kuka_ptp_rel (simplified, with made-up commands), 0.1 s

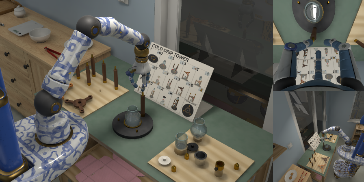R joints 2 37 -3 89 4 55 -66, 570 -28 197, -1 2 -100, 50 86 2, 35, tips 0 -26 146, 22 13 146, -22 13 146. Torso joints 579. Base. Camera -561 -1105 1256, 59 57 -57, 69 -72 -1

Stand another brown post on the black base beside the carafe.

PTP_REL {A1 -1.90, A2 0.47, A3 0.35, A4 -1.52, A5 -0.05, A6 0.73, A7 2.33}
GRIP(35.5)
